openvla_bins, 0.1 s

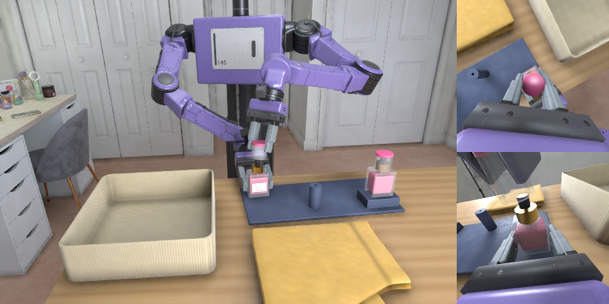R 81 89 943, 12 60 -79, -99 8 -9, 62. L 85 -15 908, -20 98 3, -82 -19 54, 40. Camera 491, -4 -92 -39

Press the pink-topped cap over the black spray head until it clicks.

128 128 128 128 128 128 141 128 131 129 126 128 130 81
